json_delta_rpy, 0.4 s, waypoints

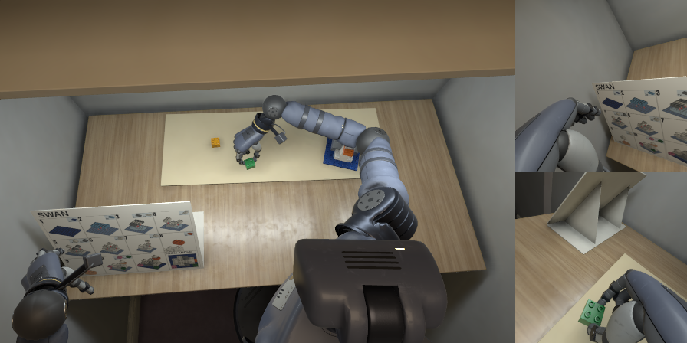R 476 -233 95, -21 12 -97, 47 88 0, 15, tips 15 25 124, 15 66 125, 7 45 63, -10 43 56, -22 42 51. L 503 313 340, 0 0 -100, -100 0 0, 96, tips 15 12 123, 21 -106 124, 4 -106 125, -13 -107 122, -28 -104 102. Camera 167 85 1098, 24 -29 -93, -74 -68 2

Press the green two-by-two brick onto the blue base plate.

{"right": {"position": {"x": -90.0, "y": -110.7, "z": -1.5}, "rotation": {"roll": -0.2, "pitch": 0.4, "yaw": 27.9}, "grip": 0.00, "thumb": {"thumb_x": 1.7, "thumb_y": 20.9, "thumb_z": -6.0}, "index": {"index_x": 3.2, "index_y": -19.9, "index_z": -6.5}, "middle": {"middle_x": 0.0, "middle_y": 0.1, "middle_z": 0.0}, "ring": {"ring_x": -0.5, "ring_y": -0.5, "ring_z": 0.5}, "little": {"little_x": 0.4, "little_y": 0.1, "little_z": 0.1}}, "left": {"position": {"x": 0.1, "y": 0.1, "z": 0.0}}}
